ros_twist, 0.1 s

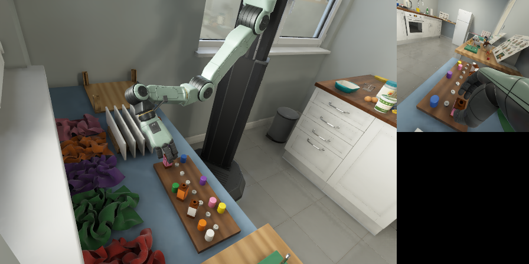R 641 -110 94, -21 21 -95, 61 79 4, 38, tips 19 27 149, 31 84 150, 8 85 150, -13 48 79. Base. Camera 1262 151 709, -79 -20 -58, -36 92 17

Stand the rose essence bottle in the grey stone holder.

twist: {linear: {x: 0.002, y: -0.002, z: -0.047}, angular: {x: 0.00, y: 0.00, z: 0.00}}
gripper: {position: 0.031}
thumb: {thumb_x: 0.000, thumb_y: 0.000, thumb_z: 0.000}
index: {index_x: 0.000, index_y: -0.018, index_z: 0.000}
middle: {middle_x: 0.000, middle_y: -0.018, middle_z: 0.000}
ring: {ring_x: 0.000, ring_y: 0.000, ring_z: 0.000}
cmd_vel: {linear: {x: 0.000, y: 0.000}, angular: {z: 0.00}}
